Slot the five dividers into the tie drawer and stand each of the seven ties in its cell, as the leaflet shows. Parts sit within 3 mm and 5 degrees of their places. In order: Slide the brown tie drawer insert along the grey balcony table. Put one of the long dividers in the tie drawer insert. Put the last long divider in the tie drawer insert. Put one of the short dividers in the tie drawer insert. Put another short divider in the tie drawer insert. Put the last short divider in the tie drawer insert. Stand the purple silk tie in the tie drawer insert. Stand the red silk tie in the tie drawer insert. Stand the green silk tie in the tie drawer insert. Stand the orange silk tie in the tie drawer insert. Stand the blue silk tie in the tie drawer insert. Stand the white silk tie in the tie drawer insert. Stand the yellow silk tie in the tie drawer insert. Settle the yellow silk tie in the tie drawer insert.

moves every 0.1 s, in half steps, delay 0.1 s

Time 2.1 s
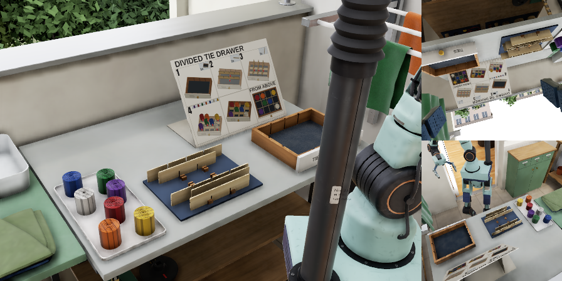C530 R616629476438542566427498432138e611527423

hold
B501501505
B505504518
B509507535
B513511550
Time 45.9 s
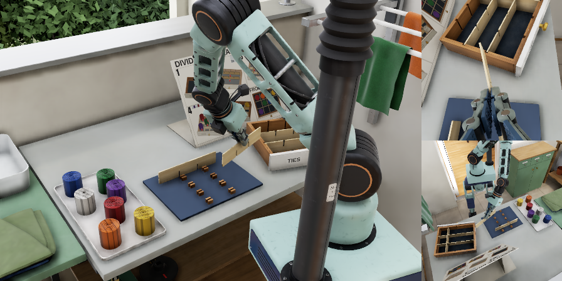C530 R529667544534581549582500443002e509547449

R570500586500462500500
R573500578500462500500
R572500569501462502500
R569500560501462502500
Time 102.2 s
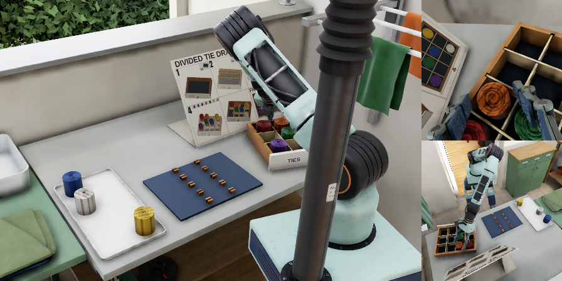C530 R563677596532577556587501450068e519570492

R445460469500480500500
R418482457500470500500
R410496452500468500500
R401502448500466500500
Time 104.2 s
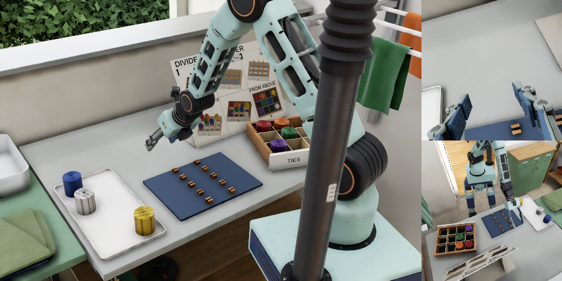C530 R464671543458576550578502563068e525545470

R403502447501466502500
R399504445501464502500
R403504447501466502500
R405502446498466501500
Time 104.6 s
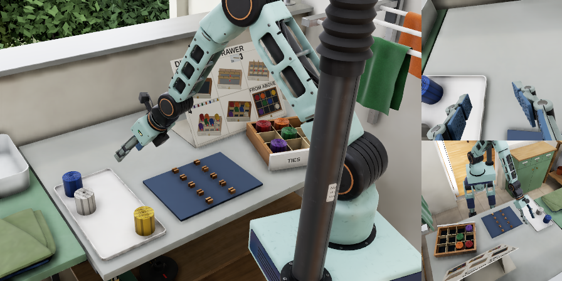C530 R443671531446575538559501581068e523548473

R402502446498464501500
R407502450501466502500
R408504449501466502500
R420502454501470502500
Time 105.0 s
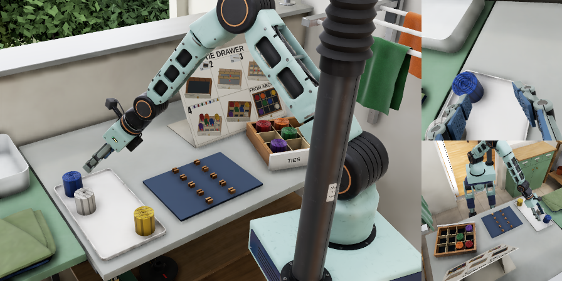C530 R421671519438575523536501593068e520554478

R444502470499480503500
R467500482498488501500
R487500494
hold
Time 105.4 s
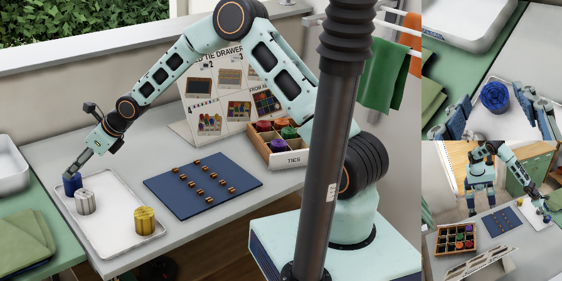C530 R410672513435575515523501597068e518560484

hold
R490514503
R480528505
R482536505
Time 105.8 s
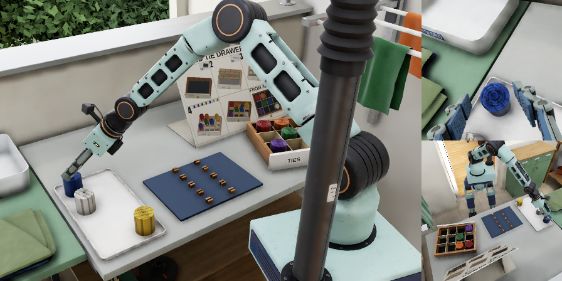C530 R409673513435575514523501597068e518562485

R492532502
R500518500
hold
hold
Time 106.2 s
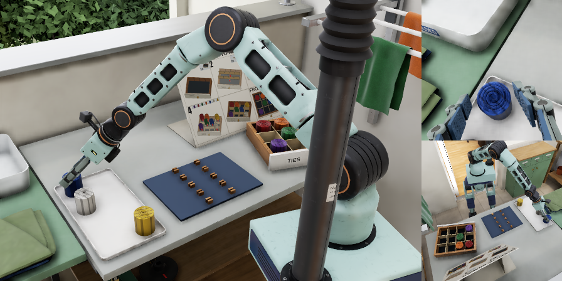C530 R407679514435575514523501597068e514567486

hold
R500500500500500500475
hold
hold
hold
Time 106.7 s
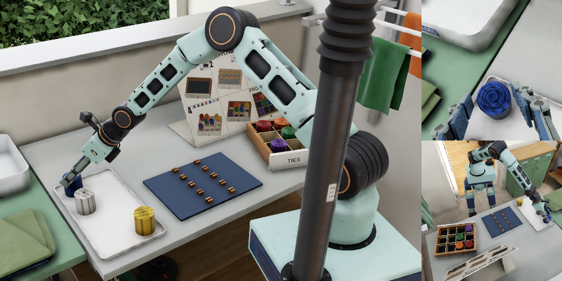C530 R407679514435575514523501597057e514567486

hold
hold
R501496502
R504476502
